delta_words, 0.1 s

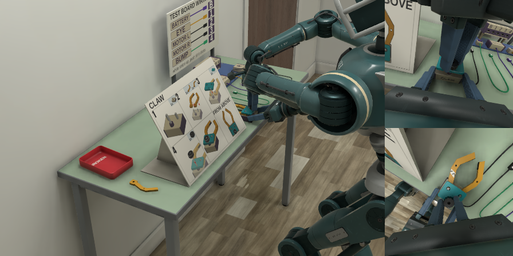R 203 941 1769, 0 100 0, -33 0 95, 24. L 211 976 1765, -81 40 42, 47 2 88, 63. Base. Camera 999, -2 50 86, 100 3 0

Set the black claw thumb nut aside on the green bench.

R right 1 up 1 away 1 ccw 26 close 24 L left 1 tipaway 0 close 10 B500500500
